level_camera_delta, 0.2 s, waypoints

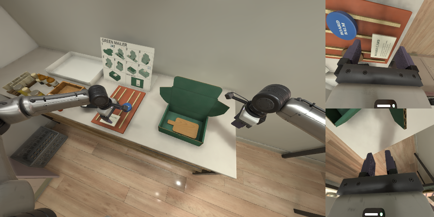R 343 450 211, 0 100 0, 63 0 78, 28. L -290 558 310, 0 100 0, -34 0 -94, 86. Base. Head 18 58. Camera 1472, 0 85 53, 100 0 0

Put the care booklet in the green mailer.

R500500500 L459502502500500500500 B500500500
